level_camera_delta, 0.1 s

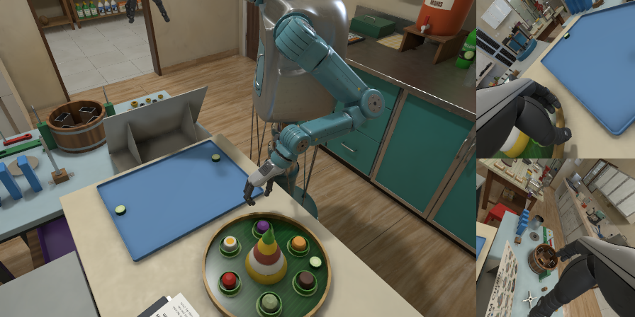R -296 335 1103, 0 100 0, -100 0 -3, 96, tips 15 -12 123, 21 106 124, 4 106 125. L 63 746 686, 1 100 0, 87 0 49, 41, tips 15 -19 124, 22 -74 125, 4 -75 125. Base. Camera 813, 0 65 76, 100 0 0

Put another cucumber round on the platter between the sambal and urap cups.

R500500500 L460499529500518501499t500500500i500500500m500500500
